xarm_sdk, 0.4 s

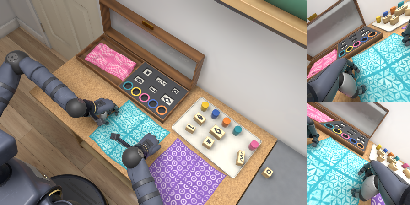R 450 -258 15, 3 14 -99, 100 -9 2, 28, tips 15 17 124, 15 77 125, 6 44 74, -10 40 66, -22 39 59. L 476 -60 15, 1 -15 -99, -100 9 -2, 25, tips 16 -20 124, 15 -77 126, 6 -43 74, -10 -40 66, -21 -39 59. Base. Camera 123 -504 1081, 43 27 -86, 57 -82 2
right.set_servo_cartesian([450.2, -258.0, 15.2, 179.0, -8.3, 84.8])
right.set_gripper_position(248)
right.move_thumb(15.4, 17.4, 124.5)
right.move_index(15.0, 77.2, 125.1)
right.move_middle(6.2, 43.6, 74.1)
right.move_ring(-9.9, 40.1, 66.1)
right.move_little(-21.5, 39.1, 59.4)
left.set_servo_cartesian([475.6, -59.7, 15.3, -178.8, -8.3, -95.3])
left.set_gripper_position(223)
left.move_thumb(15.9, -20.0, 124.2)
left.move_index(15.0, -76.9, 125.7)
left.move_middle(6.3, -43.5, 73.6)
left.move_ring(-9.7, -40.2, 65.7)
left.move_little(-21.4, -38.7, 59.5)
base.move(0.0, 0.0, 0.0)

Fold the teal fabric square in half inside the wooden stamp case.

right.set_servo_cartesian([449.4, -257.9, 12.8, 179.1, -8.2, 84.9])
right.set_gripper_position(312)
right.move_thumb(14.6, 10.7, 124.7)
right.move_index(15.5, 77.1, 125.3)
right.move_middle(6.2, 43.7, 73.7)
right.move_ring(-9.9, 40.3, 65.8)
right.move_little(-21.2, 39.3, 59.3)
left.set_servo_cartesian([474.3, -59.5, 11.6, -178.8, -8.2, -95.3])
left.set_gripper_position(328)
left.move_thumb(13.8, -9.1, 124.8)
left.move_index(14.8, -77.2, 125.9)
left.move_middle(6.3, -43.5, 73.7)
left.move_ring(-9.7, -40.3, 66.2)
left.move_little(-21.3, -39.1, 59.4)
base.move(-0.1, 0.0, 0.0)
